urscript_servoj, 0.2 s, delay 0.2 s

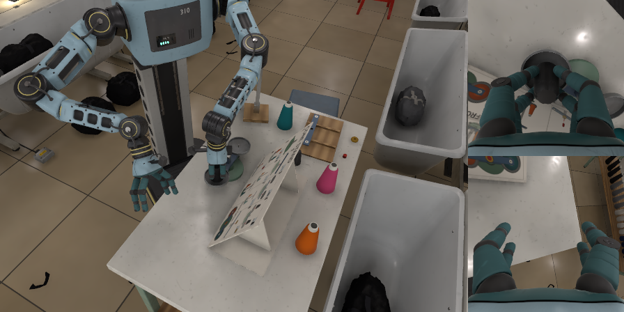R joints 42 64 -62 115 30 -62 120, 542 -287 131, 64 -7 -77, 34 -87 36, 106, tips 18 -61 131, 19 61 131, -19 61 131, -19 -61 131. L joints 77 -5 -100 53 85 -75 33, 504 -59 76, 0 0 -100, -89 46 0, 20, tips 20 18 131, 19 -18 131, -19 -16 131, -19 17 131. Torso joints 677. Base. Camera 1119 -396 942, -56 37 -74, 52 85 3
servoj([0.7336, 1.1219, -1.0834, 2.0011, 0.5249, -1.0776, 2.0943]) # right
rq_move(14) # right
set_thumb([0.018, -0.061, 0.131]) # right
set_index([0.019, 0.061, 0.131]) # right
set_middle([-0.019, 0.061, 0.131]) # right
set_ring([-0.019, -0.061, 0.131]) # right
servoj([1.3444, -0.0904, -1.7536, 0.9301, 1.4816, -1.3012, 0.5787]) # left
rq_move(210) # left
set_thumb([0.020, 0.018, 0.131]) # left
set_index([0.019, -0.018, 0.131]) # left
set_middle([-0.019, -0.016, 0.131]) # left
set_ring([-0.019, 0.017, 0.131]) # left
set_torso([0.677])
set_base([0.000, 0.000, 0.0000])

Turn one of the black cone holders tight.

servoj([0.7340, 1.1187, -1.0842, 1.9985, 0.5238, -1.0785, 2.0939]) # right
servoj([1.3506, -0.0965, -1.7686, 0.9161, 1.5033, -1.2970, -0.4542]) # left
rq_move(248) # left
set_thumb([0.019, 0.010, 0.127]) # left
set_index([0.019, -0.001, 0.124]) # left
set_middle([-0.019, -0.004, 0.125]) # left
set_ring([-0.019, 0.002, 0.125]) # left
set_base([0.000, 0.000, 0.0004])
